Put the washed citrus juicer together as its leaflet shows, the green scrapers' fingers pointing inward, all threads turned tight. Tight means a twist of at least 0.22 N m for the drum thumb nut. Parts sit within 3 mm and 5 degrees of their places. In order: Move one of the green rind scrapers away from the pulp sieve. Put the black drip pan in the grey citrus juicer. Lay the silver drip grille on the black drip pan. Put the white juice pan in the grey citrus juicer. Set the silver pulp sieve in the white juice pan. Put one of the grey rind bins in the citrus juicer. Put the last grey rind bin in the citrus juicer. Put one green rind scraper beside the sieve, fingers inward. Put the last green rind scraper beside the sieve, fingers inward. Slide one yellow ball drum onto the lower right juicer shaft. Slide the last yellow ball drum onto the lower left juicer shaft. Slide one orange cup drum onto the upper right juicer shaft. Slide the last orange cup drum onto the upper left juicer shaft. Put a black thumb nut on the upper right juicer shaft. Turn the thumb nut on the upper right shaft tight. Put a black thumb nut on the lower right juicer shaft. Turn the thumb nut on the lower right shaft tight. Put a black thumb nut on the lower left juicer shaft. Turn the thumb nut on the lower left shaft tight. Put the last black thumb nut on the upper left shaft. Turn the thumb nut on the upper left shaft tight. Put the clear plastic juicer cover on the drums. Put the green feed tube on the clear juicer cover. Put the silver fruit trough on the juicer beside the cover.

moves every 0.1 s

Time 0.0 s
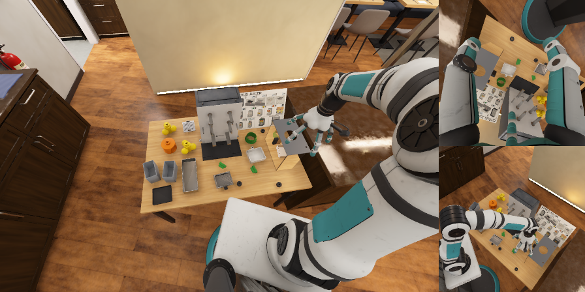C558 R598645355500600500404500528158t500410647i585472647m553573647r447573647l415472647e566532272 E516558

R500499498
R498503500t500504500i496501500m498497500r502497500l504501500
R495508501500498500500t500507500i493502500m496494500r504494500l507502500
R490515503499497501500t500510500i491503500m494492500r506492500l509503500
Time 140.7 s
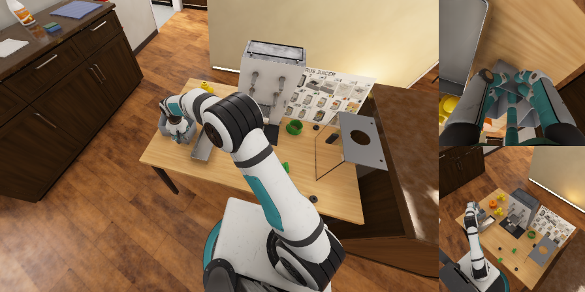C558 R452682382493599514425485564024t500480647i520494647m512516647r488517647l481494647e512566306 E516558

Rt500505500i495502500m497496500r503495500l506502500
Rt500505500i495501500m497496500r503495500l506502500
Rt500505500i495501500m497495500r504495500l502501499
Rt500505500i495502500m496495500r501499500
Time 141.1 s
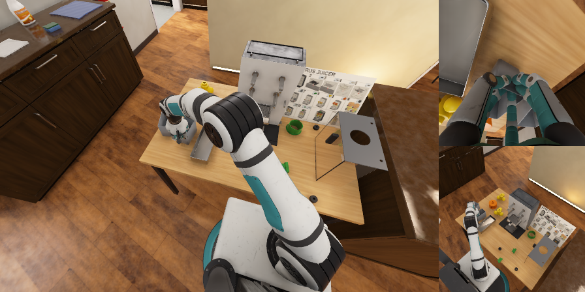C558 R452682382493599514425485564013t500486647i513496647m509511647r491512648l486496648e512566306 E516558

Rt500506500i495502500m495495499r501499499
Rt500506499i494502499m495494499
Rt500507499i492503501m494493501
Rt500504498i492503501m494493500r503497498l503500499
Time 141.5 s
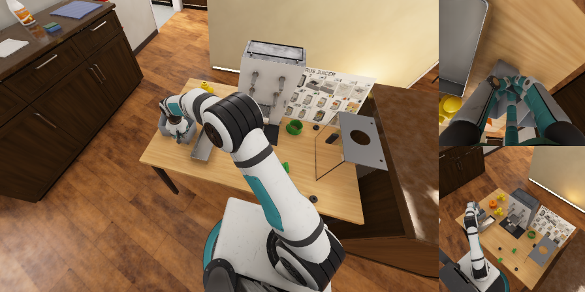C558 R452682382493599514425485564009t500489648i510497649m507509650r490512648l485496647e512566306 E516558

Rt500512492i484505488m489485487r511486490l516504491
Rt500521485i472509473m482475472r518476479l528508480
Rt500526480i466512463m478470462r523471471l534510472
R500496499t500524482i467511468m479471466
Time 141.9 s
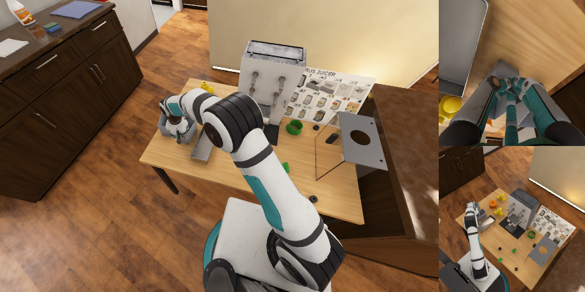C558 R452682382493599514425485564003t500492646i508498647m505507648r491509646l488497646e512567306 E516558

R500493499i468510471m480471469r521473473l531509475
R500489499l531508475
R501486499
R501483499
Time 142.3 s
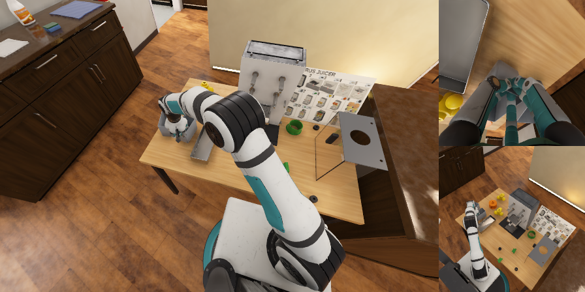C558 R452678382493599514425485564003t500493645i508498646m505507647r492509646l488498645e513565305 E516558

R501483498
R501485499
R501488499
hold
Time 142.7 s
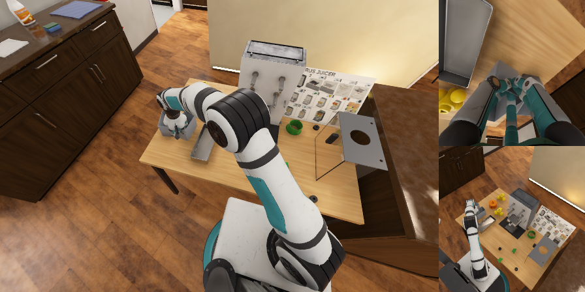C558 R452673382493599514425485564003t500493645i508498646m505507647r492509646l488498645e514562303 E516558

R500496499501500500500
hold
hold
R509494498500498500500
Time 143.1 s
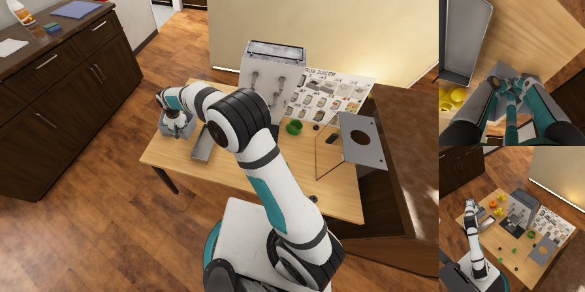C558 R452672382493599515425485564003t500493645i508498646m505507647r492509646l488498645e514562303 E516558

R519488497500496499500
R532484495500495499500
R542483493499494499500
R551484491498494499500
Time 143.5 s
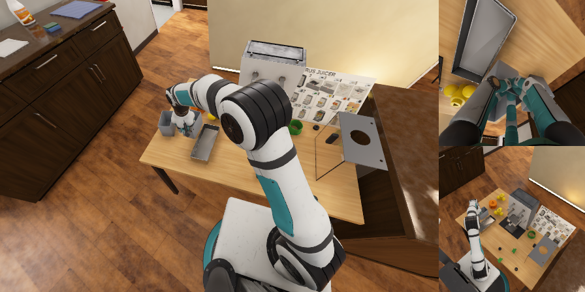C558 R465666380493599513420486558003t500493645i508498646m505507647r492509646l488498645e522554300 E516558

R556488489497495500500
R559493487497497501500
R560497486498498501500
R560500484498499501500
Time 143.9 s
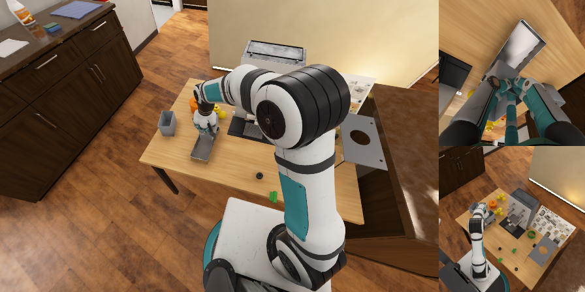C558 R490663375490599509417487554003t500493645i508498646m505507647r492509646l488498645e535544294 E516558

R560502482498500501500
R559503481
R559503481499499500500
R559504481
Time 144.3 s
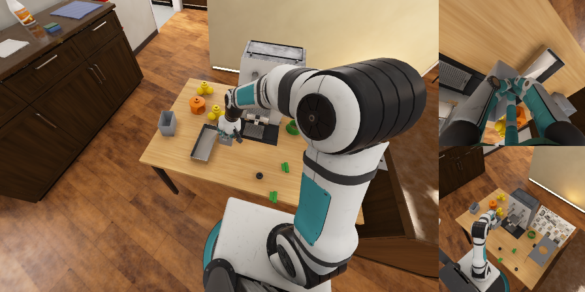C558 R517665367488599507417487554003t500493645i508498646m505507647r492509646l488498645e547538288 E516558

R559505480
R558505479
R558505480
R558505482
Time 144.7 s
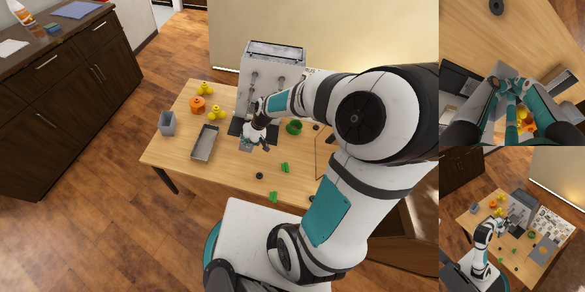C558 R542668358488599506417486554003t500493645i508498646m505507647r492509646l488498645e556535282 E516558

R557506485501500498500
R554506491502500498500
R549506498503500499500
R540506509503500499500
